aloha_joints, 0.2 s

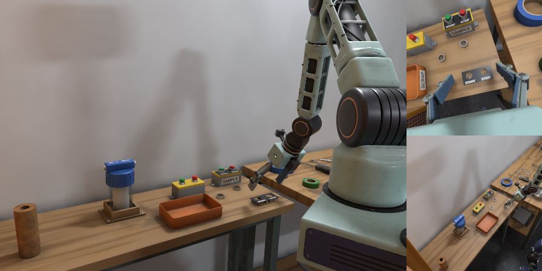R joints 54 42 -2 126 -47 -24 -162, 373 -368 70, 49 -22 -85, -42 -91 -1, 116. Torso joints 446. Camera -29 647 505, 53 -81 -24, -83 -56 3
[0.948, 0.738, -0.033, 2.206, -0.813, -0.420, -2.823, 0.84, 0.446]

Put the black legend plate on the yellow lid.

[0.905, 0.772, -0.079, 2.194, -0.808, -0.455, -2.811, 0.84, 0.445]
